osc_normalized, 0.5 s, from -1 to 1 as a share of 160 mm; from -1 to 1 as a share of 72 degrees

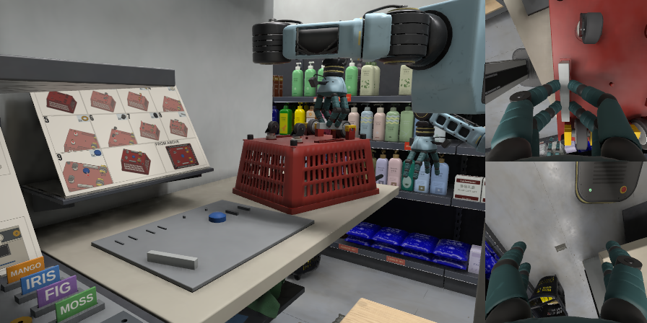R 334 -302 46, 0 0 -100, 0 100 0, 112, tips 19 -66 131, 19 66 131, -19 66 131, -19 -66 131. L 380 116 238, -2 7 -100, 100 3 -2, 7, tips 19 9 129, 19 -14 130, -19 -13 130, -19 10 130. Base. Camera -402 903 303, 84 -52 -17, -52 -85 0

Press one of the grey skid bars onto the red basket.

[-0.001, 0.002, 0.001, 0.000, 0.000, 0.000, -1.00, 0.000, 0.000, 0.000, 0.000, 0.000, 0.000, 0.000, 0.000, 0.000, 0.000, 0.000, 0.000, -0.002, 0.002, -0.004, 0.000, 0.000, 0.000, 1.00, 0.000, 0.000, 0.000, 0.000, 0.000, 0.000, 0.000, 0.000, 0.000, 0.000, 0.000, 0.000, 0.000, 0.000, 0.000]
